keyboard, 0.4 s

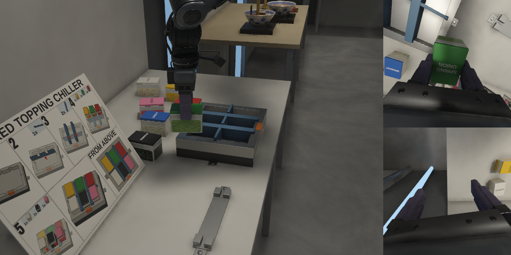R 27 298 1653, 0 100 0, -14 0 -99, 94. L -24 431 918, 0 100 -1, -5 -1 -100, 56. Base. Camera 594, -1 47 88, 100 2 0

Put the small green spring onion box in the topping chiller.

L> d41 w83 e9 x10
